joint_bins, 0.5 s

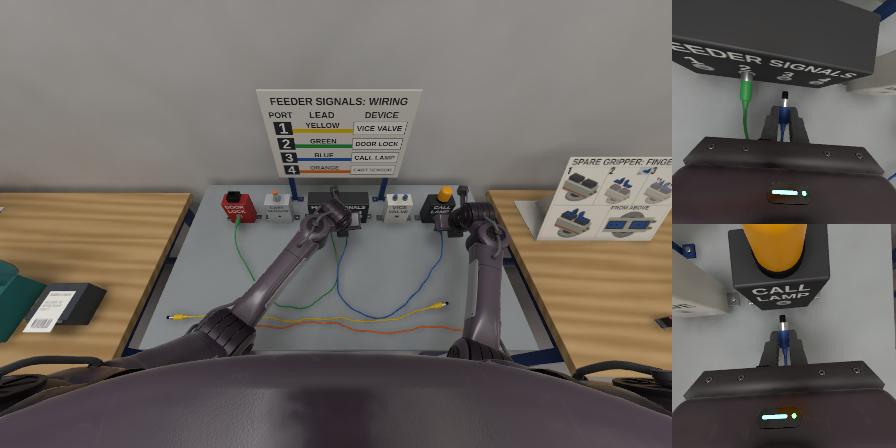R joints 11 4 22 83 -24 -69 2, 578 -360 54, 43 -1 -90, 0 -100 1, 13. L joints 21 -2 -34 74 -11 -65 48, 579 -36 54, 42 -17 -89, 0 -98 19, 14. Torso joints 874. Base. Head 0 55. Camera 128 -2 724, 57 0 -82, 0 -100 0

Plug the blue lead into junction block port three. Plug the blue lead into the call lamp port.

135 130 128 120 127 128 126 0 131 128 131 123 126 131 126 0 128 128 128 128 128 128
